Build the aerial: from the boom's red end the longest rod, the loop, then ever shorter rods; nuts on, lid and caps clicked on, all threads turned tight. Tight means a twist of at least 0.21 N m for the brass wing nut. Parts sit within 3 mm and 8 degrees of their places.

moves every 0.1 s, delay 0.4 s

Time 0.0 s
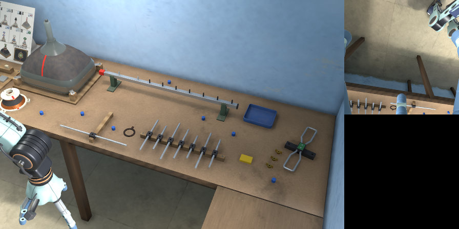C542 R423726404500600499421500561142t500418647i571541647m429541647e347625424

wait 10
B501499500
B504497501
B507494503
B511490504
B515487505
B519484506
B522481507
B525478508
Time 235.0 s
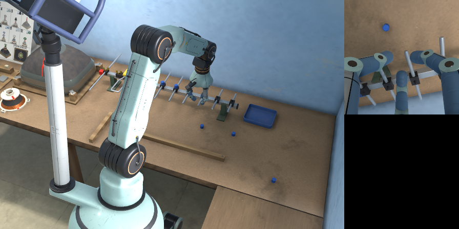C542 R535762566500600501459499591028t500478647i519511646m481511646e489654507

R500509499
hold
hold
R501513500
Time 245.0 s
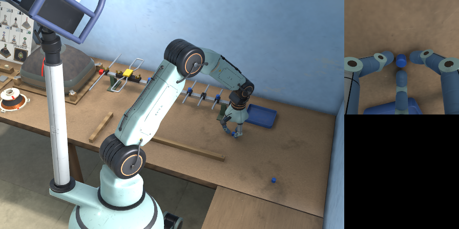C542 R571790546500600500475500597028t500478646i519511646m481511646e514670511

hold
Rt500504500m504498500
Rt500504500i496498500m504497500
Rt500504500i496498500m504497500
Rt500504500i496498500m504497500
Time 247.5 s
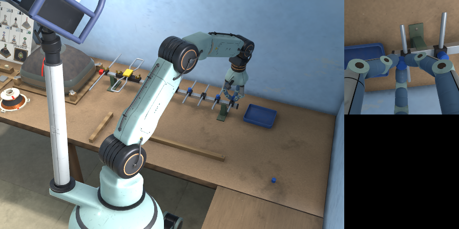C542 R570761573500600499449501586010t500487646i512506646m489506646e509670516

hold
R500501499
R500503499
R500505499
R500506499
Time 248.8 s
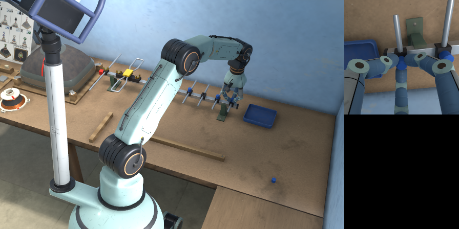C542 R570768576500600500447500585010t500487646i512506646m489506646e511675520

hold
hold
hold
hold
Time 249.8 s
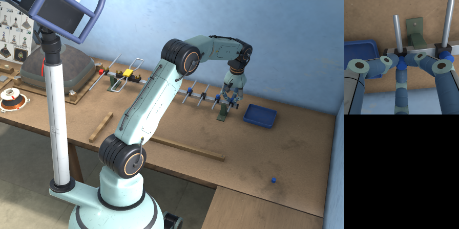C542 R570768576500600500447500585011t500487646i512507646m488506646e511675520

Ri504503500
hold
R500499500
Rt500500501
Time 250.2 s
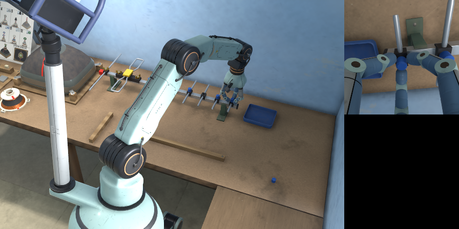C542 R570768576500600500447500585021t500481646i516509646m484509646e511675520

R500494501
R499485503
R496484506
R492495512
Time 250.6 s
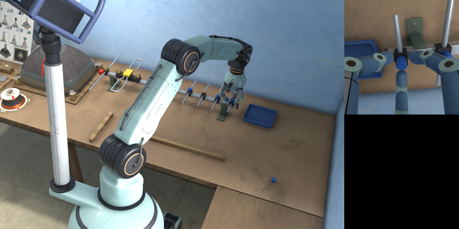C542 R570768576500600500447500585028t500478646i519511646m481511646e511675520

R492505513
R496511508501500500500
R499513502
R500518501
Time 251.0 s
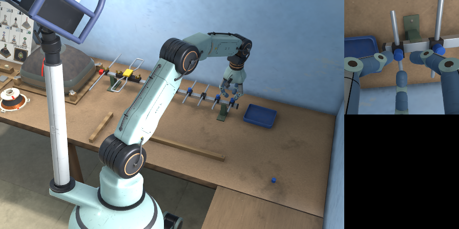C542 R569763578500600500448500585028t500478647i519511646m481511646e510674520

R500520502500500501500
R499519502
R499518503t500497503
Rt500496504
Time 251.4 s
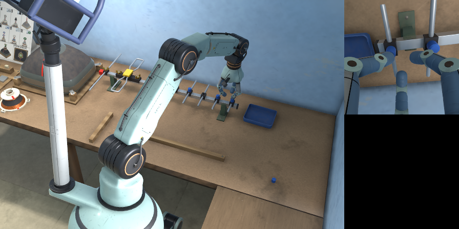C542 R568765580501600500448501585027t500480645i519511646m481511646e509675521

Rt500495505
R499513503
R499503503t500494505
R500492500502500502500
R502481493502502501500t500496503
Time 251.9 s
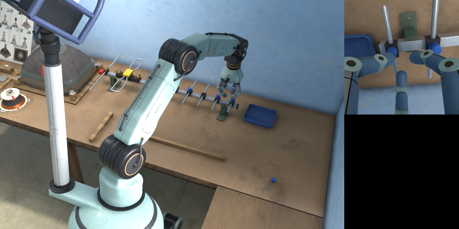C542 R568765580502600499448502585026t500481644i519511646m481511646e509675522

R507477478501505501500t500501500
R514484459501507501500t500503498
R519494446500510500500
R521498442500512500500
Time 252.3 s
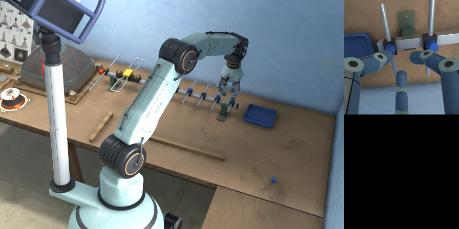C542 R568762580501600499448501585030t500475649i519511646m481511646e509673520

R521499442500513500500
R520500443499514500500
R520501443499515500500
R520501443500515500500
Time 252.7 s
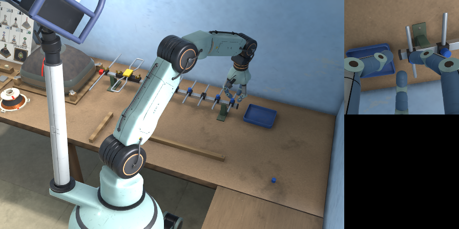C542 R573757565500600500457500590028t500478647i519511646m481511646e508667512

R520500442499515500500
R520500442499516500500
R521501443499516500500
R521501442499515500500
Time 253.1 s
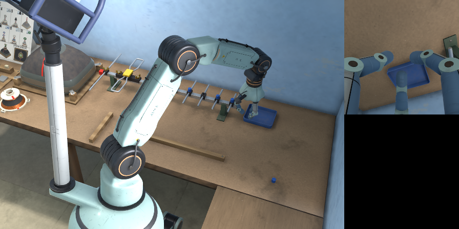C542 R583756536500600501481499598028t500478647i519511646m481511646e510660500

R520505443499514500500
R519514445500513500500
R517527453500512500500
R513541464499511500500
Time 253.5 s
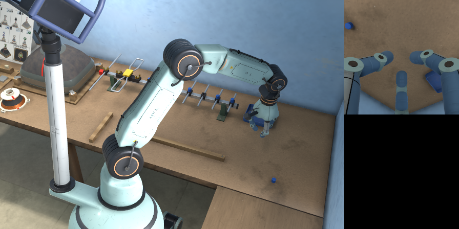C542 R593757510500600501505499600028t500478647i519511646m481511646e514660492

R508544478499509500500
R504538490499506499500
R501524497499503499500
R500511500
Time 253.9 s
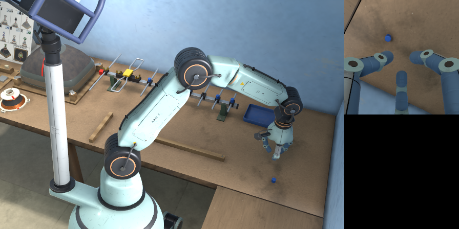C542 R600765487500600501524499597028t500478647i519511646m481511646e523665485

hold
hold
R500512502
R501523503
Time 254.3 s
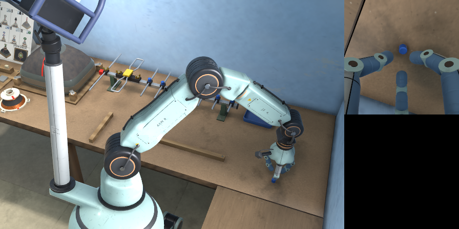C542 R602779483500600500531500595028t500478647i519511646m481511646e528669485

R501525502
R501520501
R500512501
R500504500
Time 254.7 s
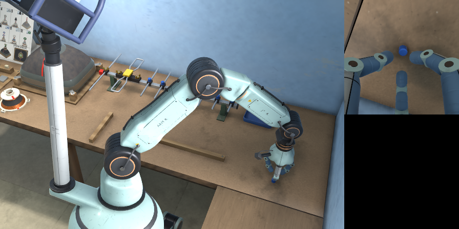C542 R602781483500600500531500595028t500478647i519511646m481511646e529670485

hold
hold
Rt500506499i497498500m504498500
hold
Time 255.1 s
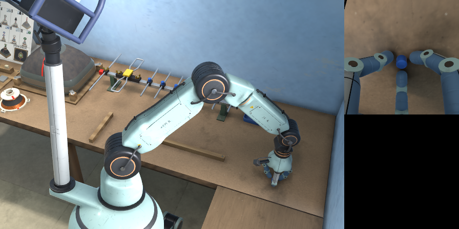C542 R602790484500600500531500595028t500478647i519511646m481511646e533674486

Rt500506500
Rt500504500i497498500m504498500
Rt500504500i497498500m504498500
Rt500505500i497498500m504498500
Rt500505500i496498500m504497500
